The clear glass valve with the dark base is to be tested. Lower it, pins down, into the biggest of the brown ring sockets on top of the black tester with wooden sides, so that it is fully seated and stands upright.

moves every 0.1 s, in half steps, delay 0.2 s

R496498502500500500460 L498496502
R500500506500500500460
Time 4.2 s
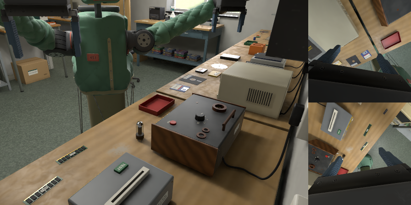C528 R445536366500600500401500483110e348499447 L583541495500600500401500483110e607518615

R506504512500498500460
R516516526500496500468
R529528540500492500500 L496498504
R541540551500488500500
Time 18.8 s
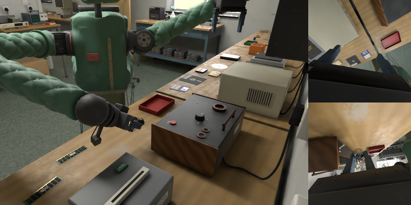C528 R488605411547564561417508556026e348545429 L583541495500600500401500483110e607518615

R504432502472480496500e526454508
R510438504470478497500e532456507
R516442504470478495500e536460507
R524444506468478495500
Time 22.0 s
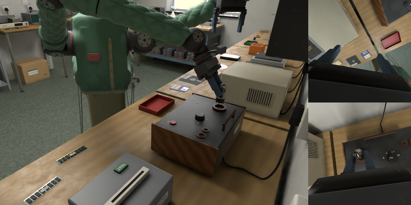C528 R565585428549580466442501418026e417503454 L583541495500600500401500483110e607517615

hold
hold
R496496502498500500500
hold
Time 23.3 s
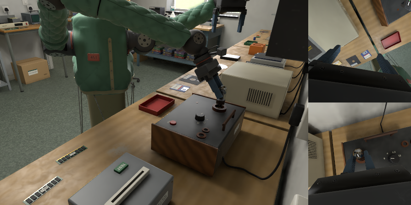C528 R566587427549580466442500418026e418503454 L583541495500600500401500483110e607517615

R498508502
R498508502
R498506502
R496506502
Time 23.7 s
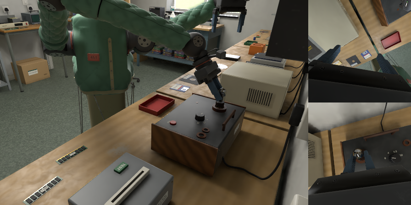C528 R566590427549580466442500418026e418505453 L583541495500600500401500483110e607517615

R496506502
R498504502
R498502502
R498502502
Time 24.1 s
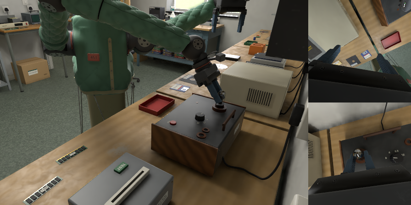C528 R566592427549580465442500418026e418505453 L583541495500600500401500483110e607517615

hold
R498496502
hold
hold
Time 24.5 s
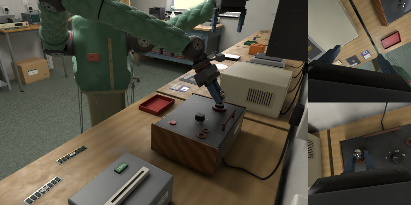C528 R566592427549580465442500418026e419505453 L583541495500600500401500483110e607517615

hold
hold
hold
R496498502500500500534
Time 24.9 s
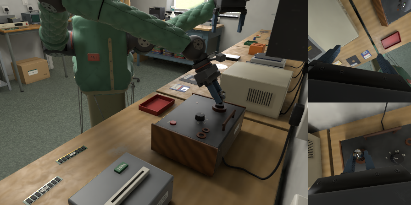C528 R566592427549580465442500418026e419505453 L583541495500600500401500483110e607517615

hold
hold
hold
hold
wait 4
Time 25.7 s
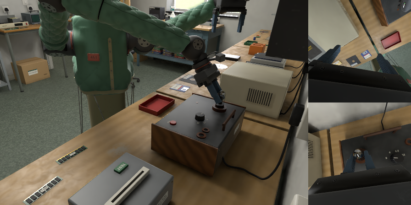C528 R566592427549580465442500418036e418505453 L583541495500600500401500483110e607517615

hold
R496492502
R490484506
R482472512
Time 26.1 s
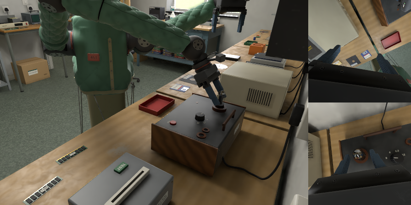C528 R566592427549580466442500418060e418505453 L583541495500600500401500483110e607517615

R474458518
R470446523
R466432523
R468418521e474472508
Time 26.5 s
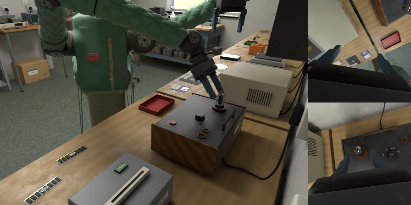C528 R561584431549580465442500418060e413500454 L583541495500600500401500483110e607517615

R476416518e480476510
R482418514e486482508
R486434510e492492504
R488444506e496494502
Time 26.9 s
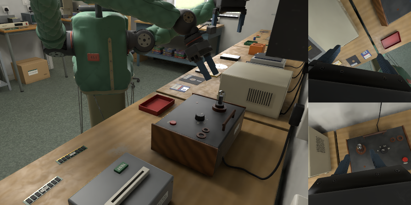C528 R557569434549580465442500418060e407493456 L583541495500600500401500483110e607517615

R492464504e504502500
R494480504e510506498
R496490504e512510498
R498494502e514510496
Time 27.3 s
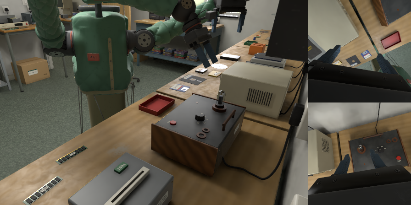C528 R555560435549580465442500418060e403489458 L583541495500600500401500483110e607517615

Re514512496
hold
hold
hold
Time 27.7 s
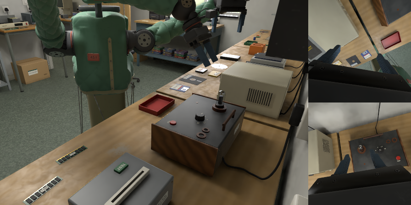C528 R555559435549580466442500418060e403489458 L583541495500600500401500483110e607517615

hold
hold
hold
hold
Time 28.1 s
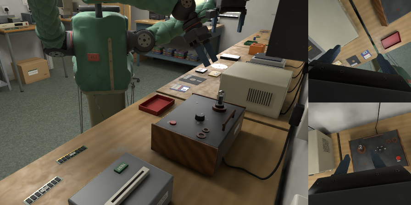C528 R555559435549580466442500418060e403489458 L583541495500600500401500483110e607517615

hold
hold
hold
hold
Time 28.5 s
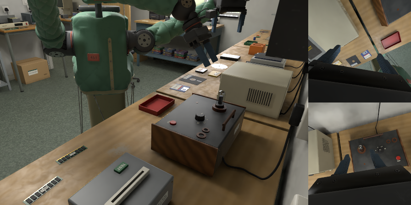C528 R555559435549580466442500418060e403489458 L583541495500600500401500483110e607517615

done
